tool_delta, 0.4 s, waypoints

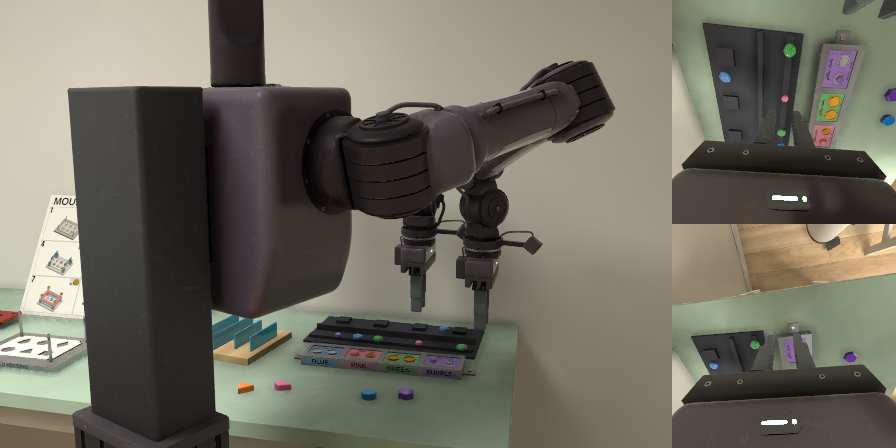R 257 400 1215, 0 100 0, -32 0 -95, 26. L 156 400 1323, 0 100 0, -31 0 -95, 23. Base. Camera 497, 0 18 98, 100 1 0

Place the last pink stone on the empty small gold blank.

R500500500 L502501570 B500500500
